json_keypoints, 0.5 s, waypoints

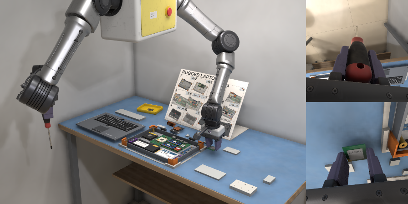R -258 -196 43, -3 -16 -99, 98 -17 0, 34. L 301 260 245, 0 0 -100, 84 -54 0, 31. Base. Camera -839 1282 829, 49 -80 -34, -86 -52 -1
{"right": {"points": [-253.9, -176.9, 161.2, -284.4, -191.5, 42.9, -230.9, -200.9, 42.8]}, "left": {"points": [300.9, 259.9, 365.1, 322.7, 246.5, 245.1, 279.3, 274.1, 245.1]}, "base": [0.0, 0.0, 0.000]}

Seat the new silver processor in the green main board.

{"right": {"points": [-218.0, -179.4, 213.4, -249.8, -177.5, 94.8, -209.6, -210.4, 94.9]}, "left": {"points": [300.9, 259.9, 365.3, 318.9, 249.0, 245.3, 283.3, 271.6, 245.3]}}
